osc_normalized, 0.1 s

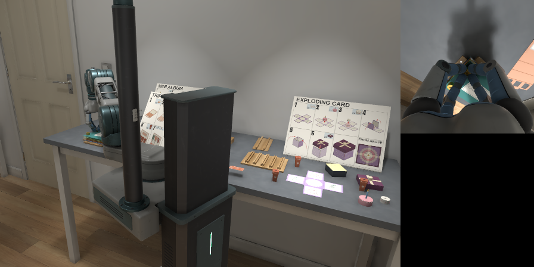R 722 -118 52, 0 0 -100, -96 -30 0, 12, tips 0 -16 157, 16 0 157, 0 15 157, -15 0 157. Base. Camera -690 555 557, 65 -68 -33, -72 -70 3

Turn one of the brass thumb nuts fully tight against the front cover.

[0.000, 0.000, 0.000, 0.000, 0.000, 0.000, 1.00, 0.000, -0.032, 0.013, 0.044, 0.006, 0.019, 0.000, 0.044, 0.019, -0.044, 0.006, 0.019, 0.000, 0.000, 0.000]
